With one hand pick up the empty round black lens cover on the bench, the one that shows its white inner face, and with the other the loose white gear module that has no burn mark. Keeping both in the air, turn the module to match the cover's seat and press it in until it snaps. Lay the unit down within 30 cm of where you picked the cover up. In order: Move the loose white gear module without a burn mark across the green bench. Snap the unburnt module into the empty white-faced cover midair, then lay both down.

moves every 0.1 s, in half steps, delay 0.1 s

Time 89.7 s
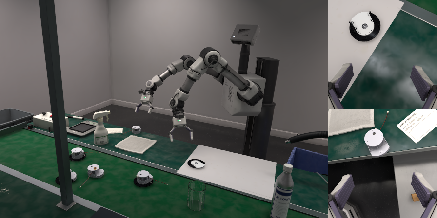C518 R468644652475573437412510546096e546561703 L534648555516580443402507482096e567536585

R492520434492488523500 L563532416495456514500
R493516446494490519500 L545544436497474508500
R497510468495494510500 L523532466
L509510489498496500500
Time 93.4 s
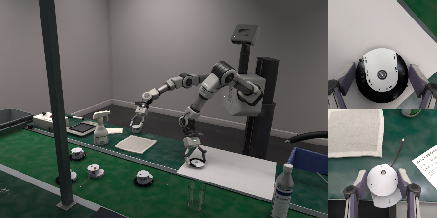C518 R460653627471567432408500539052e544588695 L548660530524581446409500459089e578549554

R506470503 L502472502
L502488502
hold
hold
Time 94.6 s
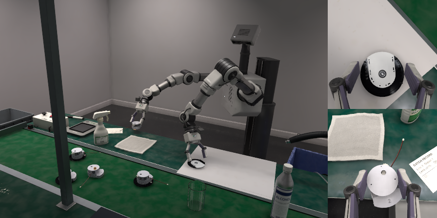C518 R460648627471567432408500539052e544584695 L548656530524581446409500459066e579546554

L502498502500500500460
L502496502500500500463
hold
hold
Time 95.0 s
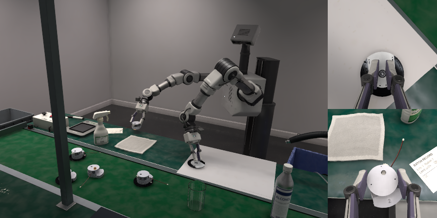C518 R460648627471567432408500539052e544584695 L548656530524581446409500459000e579546554

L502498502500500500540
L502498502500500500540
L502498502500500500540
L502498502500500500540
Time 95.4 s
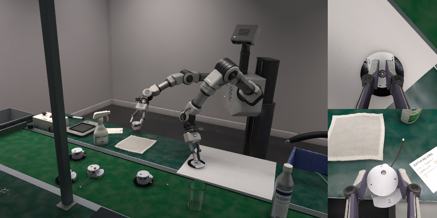C518 R460648627471567432408500539052e544584695 L548656530524581446409500459036e579546554

L502498502500500500540
L502498502498500500540
L502496502498500500519
hold
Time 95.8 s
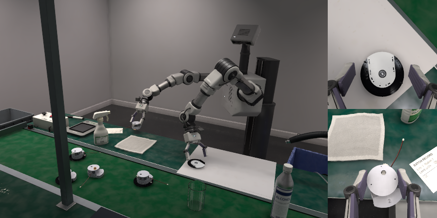C518 R460648627471567432408500539052e544584695 L548656530524580446409500459096e579546554

L502504502
L502516502500502500500
L500526500
L500526500
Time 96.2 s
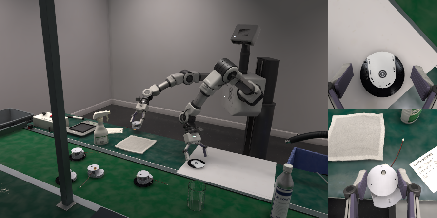C518 R460648627471567432408500539052e544584695 L548658530524580446408500460096e577548555

L500522500500502502500
L502516502
L502510502
L502504502
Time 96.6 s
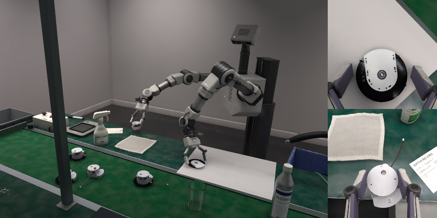C518 R460648627471567432408500539052e544584695 L548663530523581446408500461096e575551555

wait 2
L502496502500500500460
L502496502500500500460
L502498502500500500460
hold
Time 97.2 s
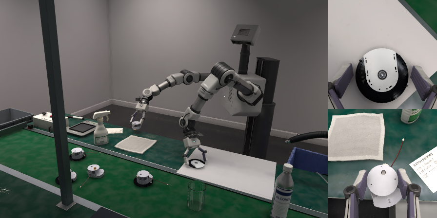C518 R460648627471567432408500539052e544584695 L548663530523581446408500461096e575551555

hold
L502496502500500500460
L502498502500500500490
L502498502500500500490
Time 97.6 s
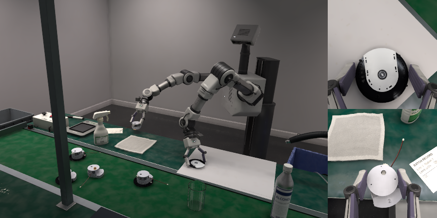C518 R460648627471567432408500539052e544584695 L548663530523581446408500461088e575551555

L502496502500500500490
L502486500
L502476500
L502464502
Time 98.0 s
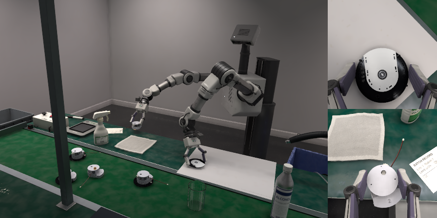C518 R460648627471567432408500539052e544584695 L548661530523581446408500461088e576550554

L502458502
L502470502
hold
L502496502
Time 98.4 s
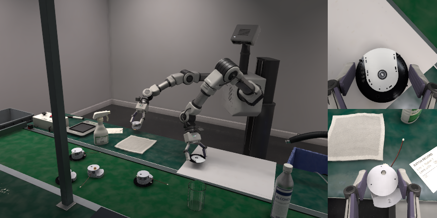C518 R460648627471567432408500539052e544584695 L548656530523581446408500461088e579546554

hold
hold
R507488507 L491464511502506500500
R507480511500498500500 L478432522504516496500
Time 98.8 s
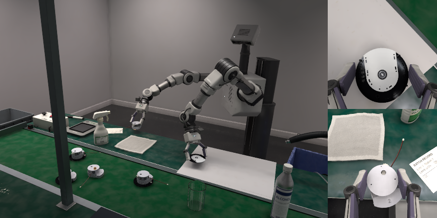C518 R460648627471567432408500539052e544583695 L547654530523581446407501462088e580545554

R509474513 L457412540503530484500
R507472513500498500500 L438410554500544472500
R507476513500498500500 L427412563503550466500
R505476514500496500500 L423414565509552465500
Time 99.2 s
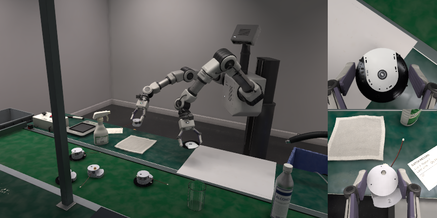C518 R461643630472567431408500538052e545578696 L535636540521578441402517489088e576533571

R510478519500494500500 L425418565517552470500
R512476527500492500500 L427422565526554474500
R515476533498492500500 L433434564530552475500
R515476533498492500500 L436446566530552477500
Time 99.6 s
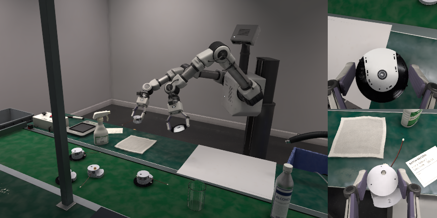C518 R462638634475567430406500534052e545572698 L520621553516583447411535528088e574527587

R513478533500492500500 L440458568530554481500
R511480531500490500500 L446468567531554483500
R513480533500490500500 L450478567533554485500
R513480535500490500500 L452486566531554487500
